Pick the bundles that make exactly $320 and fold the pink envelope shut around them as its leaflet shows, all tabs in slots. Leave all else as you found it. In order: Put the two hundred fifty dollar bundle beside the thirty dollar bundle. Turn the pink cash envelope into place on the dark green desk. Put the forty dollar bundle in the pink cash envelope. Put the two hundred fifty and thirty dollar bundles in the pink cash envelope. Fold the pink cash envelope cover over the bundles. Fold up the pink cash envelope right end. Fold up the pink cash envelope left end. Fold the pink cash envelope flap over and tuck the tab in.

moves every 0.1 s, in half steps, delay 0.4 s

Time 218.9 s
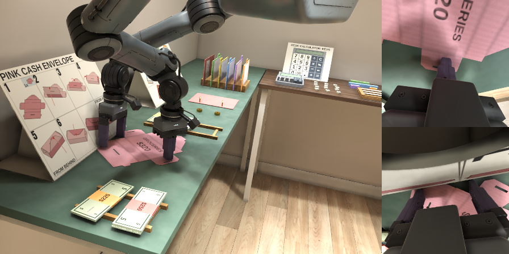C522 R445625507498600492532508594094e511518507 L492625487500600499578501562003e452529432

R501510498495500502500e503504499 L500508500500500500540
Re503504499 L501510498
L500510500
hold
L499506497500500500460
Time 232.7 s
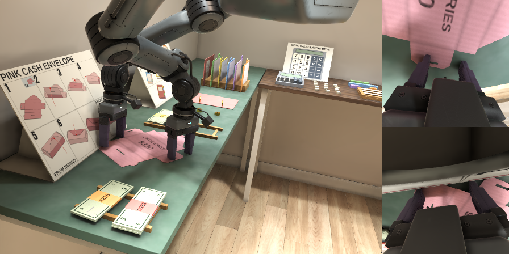C522 R445624507499600492529508595094e510517506 L501625493499600499572501570054e460531437

hold
hold
L500502500
hold
hold
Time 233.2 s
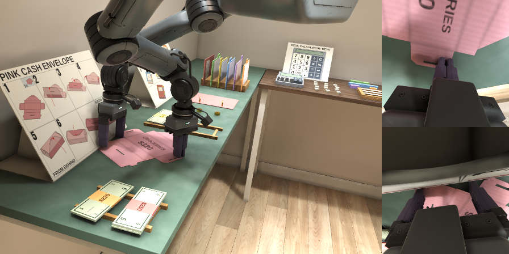C522 R445624507498600491530509595094e510517506 L501625493499600499572501570000e460531437

hold
hold
hold
hold
hold
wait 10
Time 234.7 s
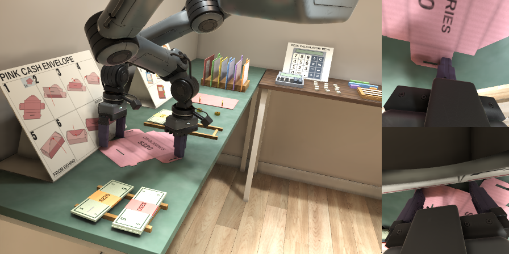C522 R445625507498600491530509595094e510517506 L501625493499600499572501570000e460531437

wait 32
L495498497500500500540
L491494496500502500540
L485496495500502500540
L483498494500502500540
L482498491501502498540
L482500491501502498540
R497502501 L484500492500502500540
R497504501 L486500493500502500540
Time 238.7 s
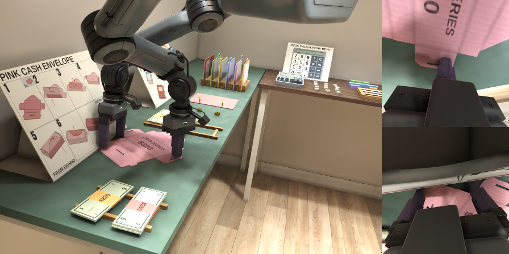C522 R445625507498600491530509595094e510517506 L498625492499600499572501569003e458531436

R497506501 L489500495500500500540
L494500499
L499504502
L499508502
L498510499
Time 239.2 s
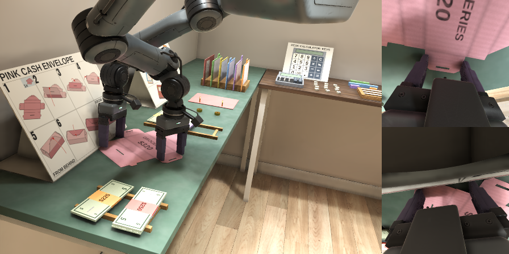C522 R445625507499600491530509595093e509516504 L494625490500600500574500568075e455530433

L498508499
L498508499
L498508499500500500460
L498508499500500500460
L496508498500500500460
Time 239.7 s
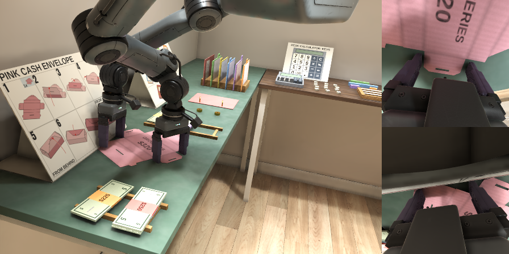C522 R445625507499600492530508595093e508516504 L494626490500600500573500568093e455530432

hold
L500508500500500500460
L500510500498500504490
L500508500500500500490
L500508500500500500490
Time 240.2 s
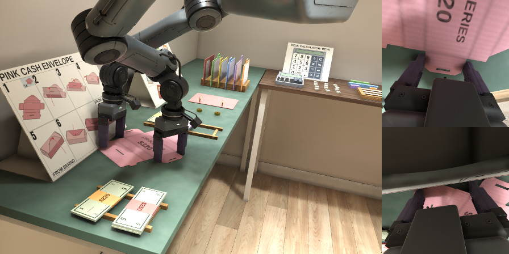C522 R445625507499600492530508595094e508516504 L493626490501600501574498568079e455530432

hold
hold
hold
hold
hold
hold
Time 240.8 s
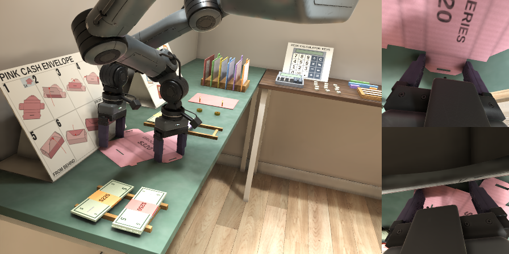C522 R445625507499600492530508595093e508516504 L493626490500600500574500568079e455530432

L504506497
L506506496
L510504494
L513504491
L518502491
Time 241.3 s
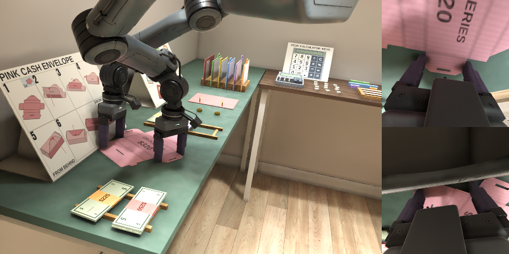C522 R445625507499600492530508595093e508516504 L493626490500600500574500568079e455530432

L521504488
L527504486
L530504483
L535504483
L540504481
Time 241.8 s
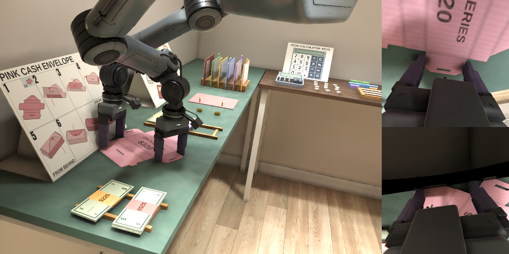C522 R445625507500600491529508595093e508516504 L493626490498600501574501568079e455531432

L543504479
L548506479
L551506476494498488500
L556506476
L559506473
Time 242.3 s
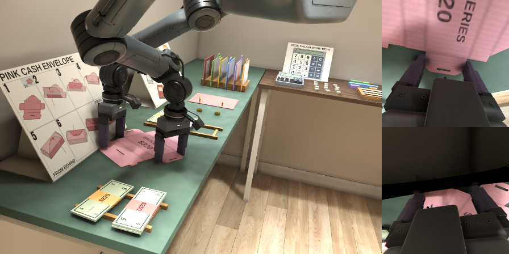C522 R445625507500600491529509595093e508516504 L494625489495600502574502567079e455531432

L562506472
L567506472
L569506471e514510502
L573506468
L575506467
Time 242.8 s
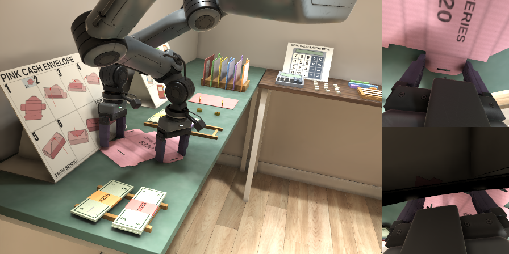C522 R446624507501599490528509595093e508516504 L494625489494600503574503567079e455532431

L578506466493496483500
R510504494500500500500 L510502494498500499500
L507502495499500497500
R501506498 L504502497
hold
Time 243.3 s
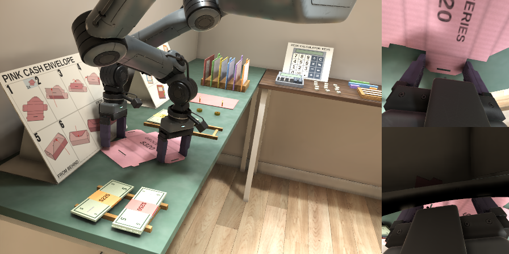C522 R447624506502599489527510596093e509516504 L495625488492600504574503567079e456532432

L500502500
hold
hold
hold
hold
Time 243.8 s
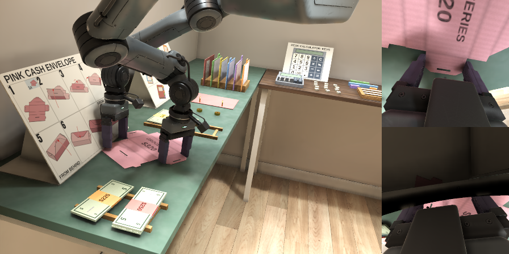C522 R448624505503599489528509596093e509516504 L497625487493600504574503567079e455532431

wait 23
R495504496 L495502491499502502500
R494504490e504506502 L493502483499504502500
R492504485e507510503 L491502478499506502500
R492502480e507510503 L489502477497506501500
R492502476e506508501 L492502476497508501500
R493502477e504508500 L491502473499508502500
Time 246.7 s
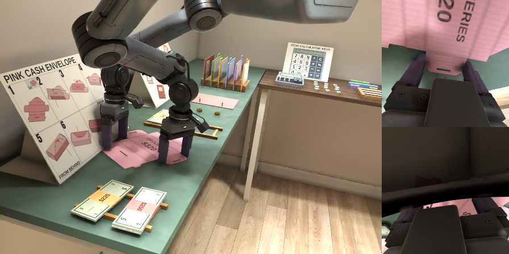C522 R448624505503599490528509596094e508516504 L496625487494600504574502567079e455532431

R494502475e505508498 L492502474499508502500
R495502478e505508498 L492502476497510501500
R495502478e504508497 L493502477497510501500
R494502480e504508497 L493502477499510502500
R495502478e504508497 L494502475499510502500
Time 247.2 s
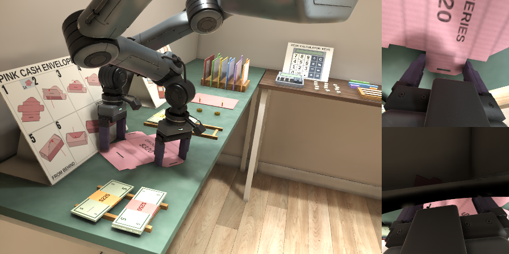C522 R447625502503600491529508595094e510518504 L494625482494600505577502563079e451531426

R494502480e504506497 L495502478497510501500
R496502485e504506497 L498504486
Re503502499 L501504489
hold
hold
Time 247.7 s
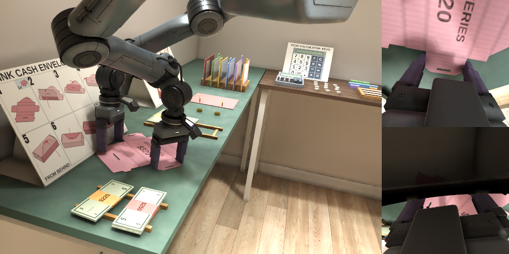C522 R446625498503600491528508596094e510519503 L492625477493600505581502559079e448531422

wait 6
R496506494496500503500e502504501
R495508496e504506502
R495512497496502503500e505508503 L504504495496502498500
R496514500e505508503 L508504497495500497500
R496514498494498504500 L512504499495498497500
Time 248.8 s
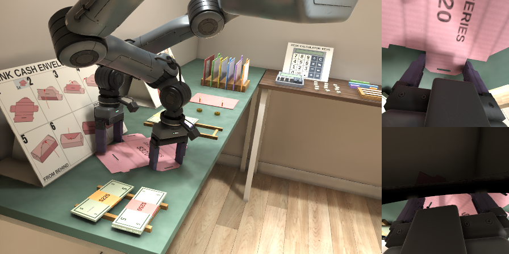C522 R446625497503600491528508596094e511520503 L492625476494600505581502558079e447530421

L514504502495494496500
L518504504496492494500
L521504508496490494500
R498512499 L522502506496490494500
L524502505498490495500
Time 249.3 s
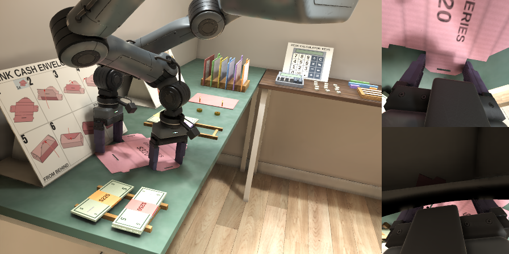C522 R445625497503600492532506595093e511520503 L491625476495600503581502558079e448530422

L523502502498490495500
L526502501
L528502502498490495500
L530502501
L531504499498490495500
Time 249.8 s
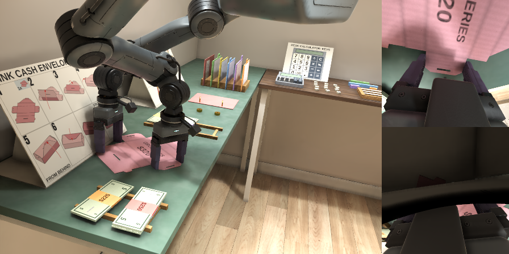C522 R445625497504600492531507595093e511520503 L493625478497600500579502562079e449531424

L534504499499490493500
L538504500499490493500
L540504499499488493500
L542504500
L543504498498488490500
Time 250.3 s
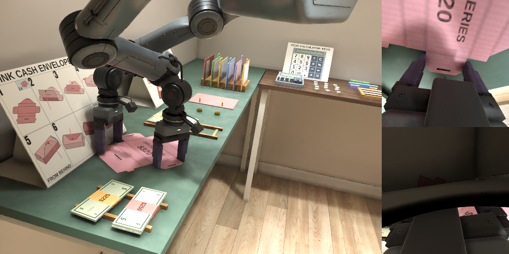C522 R445625497504600491530507595094e511520503 L494625479496600500577503564079e451532426

L545504499498488490500
L547504498498488490500
L547504498498488490500
L547504498498486490500
L549504499499486488500
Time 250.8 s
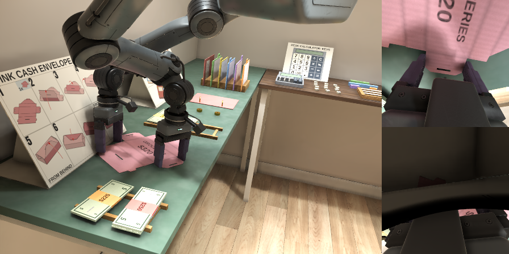C522 R445625497504599491529508595094e511520503 L494625481495600501575503567079e452532427

L550504502497484488500
L551504500
L551504500499484488500
L551504500499484488500
L553504501499484488500
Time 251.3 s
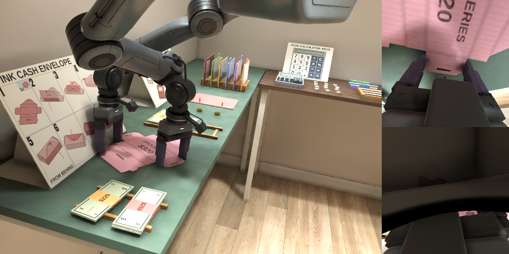C522 R446625497505599490528508596094e511520503 L495625482495600501573503569079e454533428

L554506504499482488500
L556506504499482488500
hold
hold
hold
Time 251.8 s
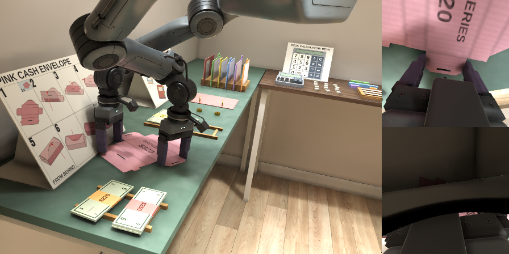C522 R446624497505599490526508596094e511520503 L496625484494600500571504571079e455533429

hold
hold
hold
hold
hold
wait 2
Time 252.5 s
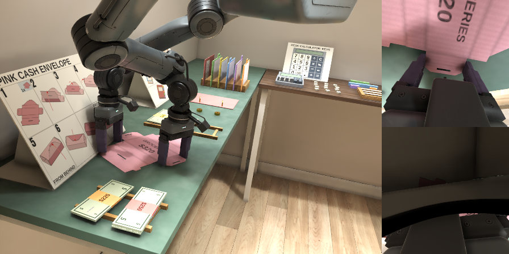C522 R446624497505599490526509596094e511520503 L496625484494600500570504572079e456533430

hold
hold
hold
hold
hold
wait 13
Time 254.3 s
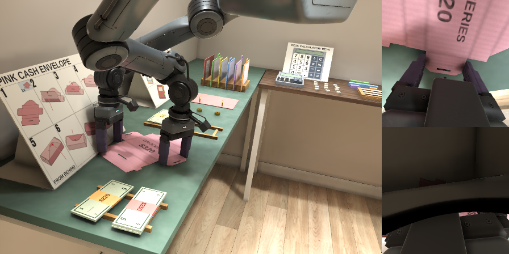C522 R446624497505599490526509596094e511520503 L497625485494600500568504573079e456533430

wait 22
L546504491497490488500
hold
hold
hold
hold
Le516518490
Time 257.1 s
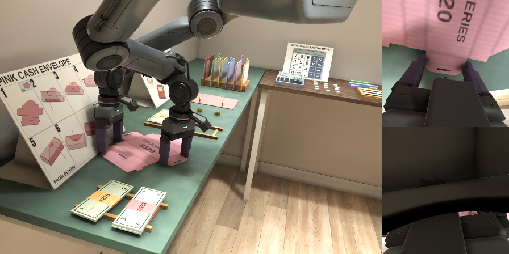C522 R446624497505599489526509596094e511520503 L497625485494600501568503573079e456533430

L546504491e531538473
Le543552461
Le551554458
Le558552457
Le562550459
Le565546462
Le568542464
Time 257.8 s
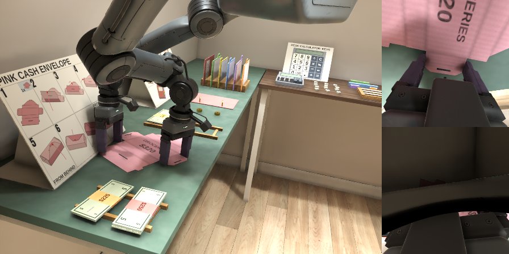C522 R446624497505599489526509596094e511520503 L497625485494600501568503574079e460539426

Le572536466
Le573534468
Le573530468
Le575526469
Le585528461
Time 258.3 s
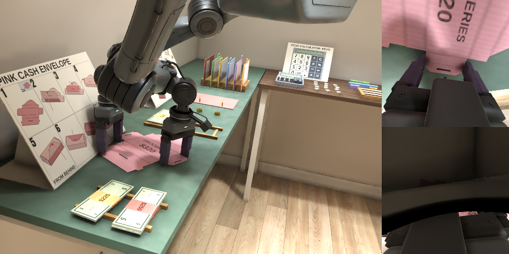C522 R446624497505599489526509596094e511520503 L497625486494600501567503574079e473549416

L543506489499494488490e567520466
L500502500499496497460e541512471
R494498499500500500500 L494500499500500500460e496498503
L496500500502502501460
L495500502500500500460
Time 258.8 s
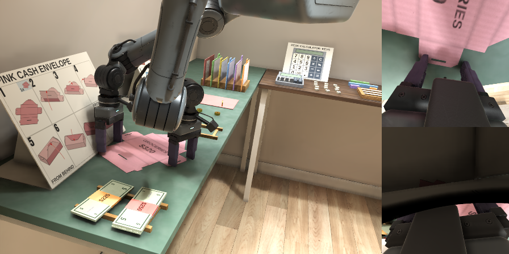C522 R446625497503599490528509596093e511520503 L504625484498600500566501575069e489556408

L504500497498498499460
L503500499500500500460
L497500501500500500470
hold
hold
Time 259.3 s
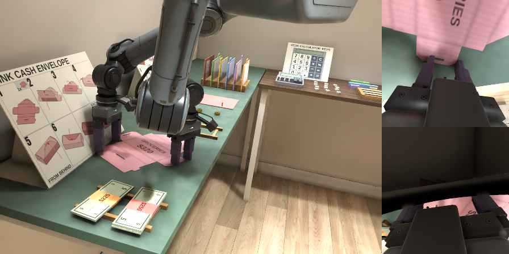C522 R444624497503600491528508596094e510519502 L503625484498600499566501575037e491557407

hold
hold
hold
hold
hold
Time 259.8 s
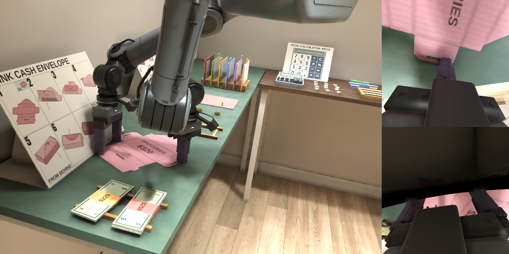C522 R444624497503599490528508596094e510519503 L503625484498600499566502575000e492556407

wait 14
R500500500
Re506512510 Le507508499
Re509526518 L500498500e523520498
R502500501e512534521 Le539530501
Re511538523 Le552534503
Re508538520 Le558534503
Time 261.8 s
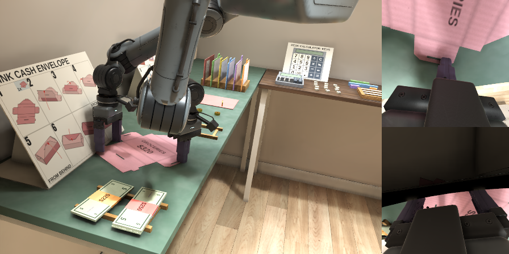C522 R444624497503599490528508596094e510519503 L503625484498600499566502575000e492556407

Re506532516 L500502500e554530504
R500502500e504524511 L500502500e540522504
Re501512507 Le522512504
hold
hold
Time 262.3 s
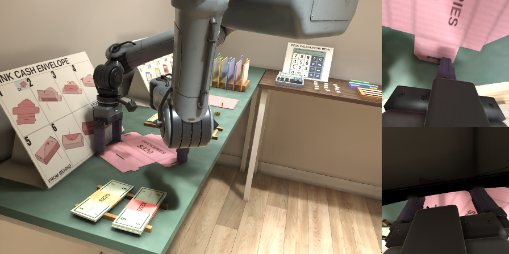C522 R445624497503600491528508596094e513529508 L503625484499600500566501575000e503564407

hold
hold
L498498499500500500540
L494494499500502500540
L489494499501502498540
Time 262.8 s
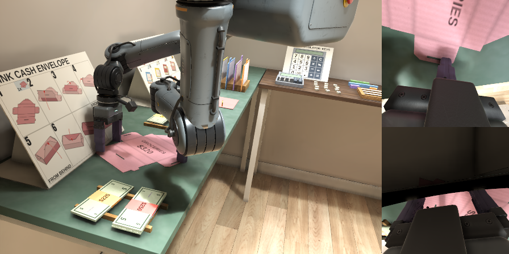C522 R445624498503599491528508596094e514532509 L503625484498600499566501575000e509567408

L484498501501504498540e498502495
L482500500500504500540e493502492
L480500499500504500540e494502495
L482500500501504498540
L482500500501504498540
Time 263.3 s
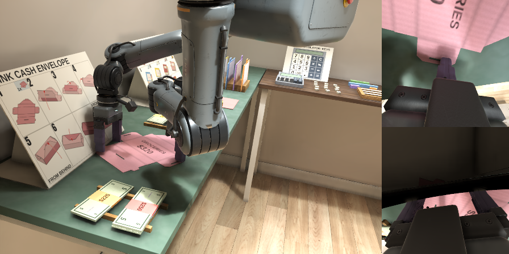C522 R445624498503600491528508596094e514532509 L501624484499600500567501575000e510567408

L482500500500504500540
L485500499500502500532
L491500500e495502493
hold
L499506497
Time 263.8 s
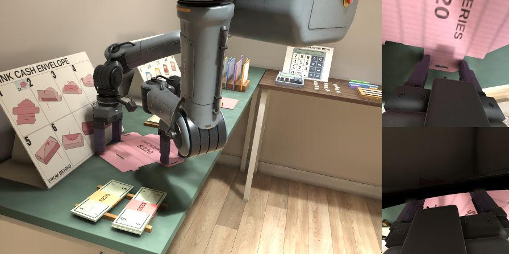C522 R445624497503600491528508596094e514532509 L496624484500600500570500572069e509567407

L500510500
L500510500
L500508500e484502488
L500508500e488502488
Le492502494
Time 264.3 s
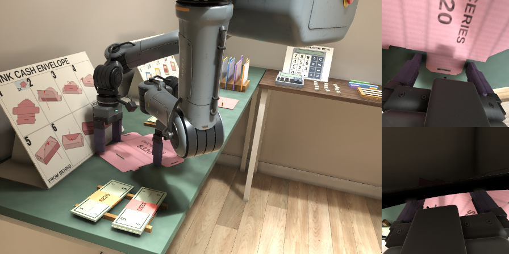C522 R445624497503600491528508596094e514532509 L494625484500600500570500571094e508567406

L500508500500500500460
L500508500500500500460
L500508500500500500460
L500508500500500500460
L501500503500500500490
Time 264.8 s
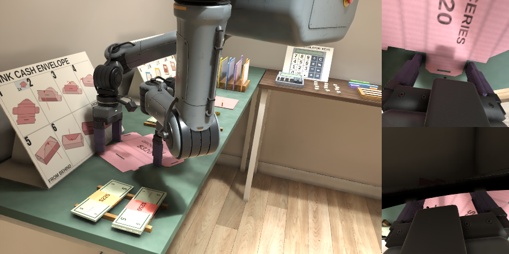C522 R445624497503600491528508596094e514531509 L494626484500600500570500571094e506567404

L501500503500500500490
L501500503502500501490
R500500500
hold
hold
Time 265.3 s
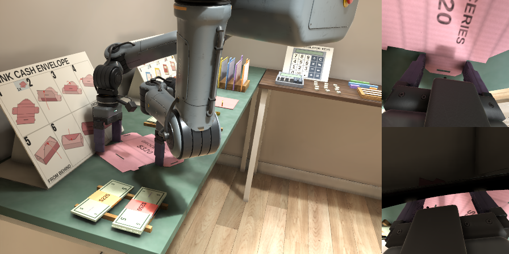C522 R444624497503600491528508596094e514531509 L494626484500600500570500571079e506567405

hold
L504500497500502500500
L505500494500504500500
L507500490500506500500
L507500490500508500500
L510500489498508499500
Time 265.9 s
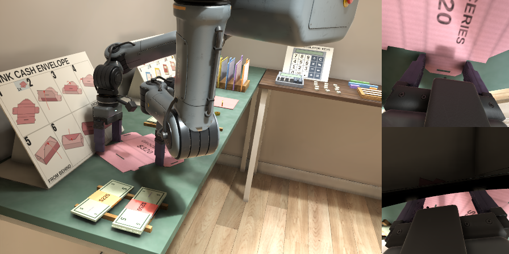C522 R445624497503599491528508596094e514531509 L494626485500600500570500572079e506568404

L511502487499510497500
L510502483499512497500
L508502479499514497500
L509504477497514496500
L509504477497514496500e518500482
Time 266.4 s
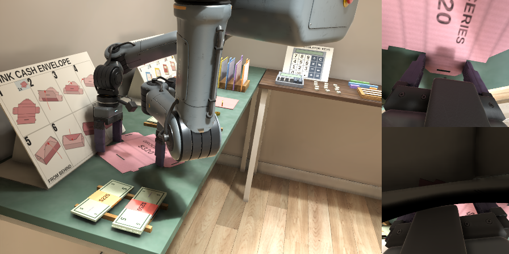C522 R445624497504599490529508595093e514532509 L495625482499600501573501569079e506568402

L509502477498514499500e516500481
L509504477499514497500e518500486
L506504478497514496500e519500487
L505504476497516496500
R492500498 L504504478497516496500
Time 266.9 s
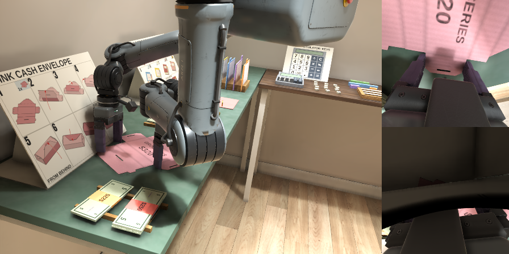C522 R445624497504599490530508595093e514531509 L494625478499600501578500562079e508568398

R490500493 L501504479497514496500
R488500488 L499502484
R487500485 L494502488498506499500
R488500483 L492502494498502499500
R490498484 L488502497
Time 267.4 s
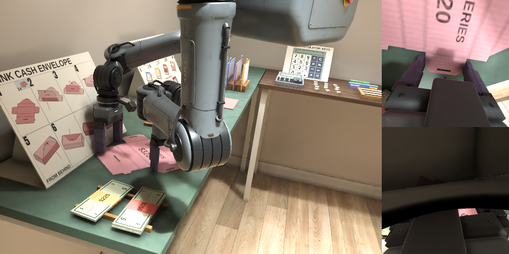C522 R445624496505599490530508595094e513531508 L493625473499600501583500556079e510568394

R493500486 L492500498
R495502487
hold
hold
hold
